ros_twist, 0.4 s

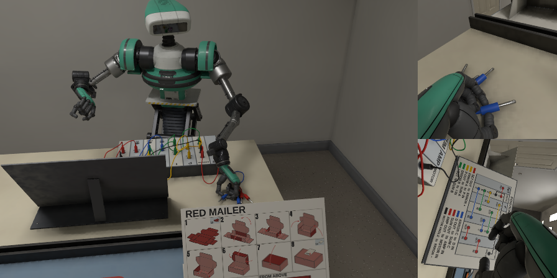R 587 -265 272, 76 -27 -59, 34 94 2, 18, tips 17 24 106, 17 70 108, 7 44 74, -10 40 66, -22 39 60. L 678 359 -3, 45 -24 -86, -36 -93 7, 4, tips 17 -32 107, 18 -59 108, 7 -44 74, -10 -40 66, -21 -39 60. Base. Camera 1865 448 924, -87 -11 -48, -13 99 0

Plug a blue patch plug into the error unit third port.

right_twist: {linear: {x: 0.000, y: 0.000, z: 0.000}, angular: {x: 0.00, y: 0.00, z: 0.00}}
right_gripper: {position: 0.019}
right_thumb: {thumb_x: 0.000, thumb_y: 0.000, thumb_z: 0.000}
right_index: {index_x: 0.000, index_y: 0.000, index_z: 0.000}
right_middle: {middle_x: 0.000, middle_y: 0.000, middle_z: 0.000}
right_ring: {ring_x: 0.000, ring_y: 0.000, ring_z: 0.000}
right_little: {little_x: 0.000, little_y: 0.000, little_z: 0.000}
left_twist: {linear: {x: 0.000, y: 0.000, z: 0.002}, angular: {x: 0.00, y: 0.00, z: 0.00}}
left_gripper: {position: 0.000}
left_thumb: {thumb_x: 0.006, thumb_y: -0.037, thumb_z: -0.021}
left_index: {index_x: 0.010, index_y: 0.034, index_z: -0.024}
left_middle: {middle_x: 0.000, middle_y: 0.000, middle_z: -0.008}
left_ring: {ring_x: 0.000, ring_y: 0.000, ring_z: -0.007}
left_little: {little_x: 0.001, little_y: 0.000, little_z: -0.008}
cmd_vel: {linear: {x: 0.000, y: 0.000}, angular: {z: 0.000}}
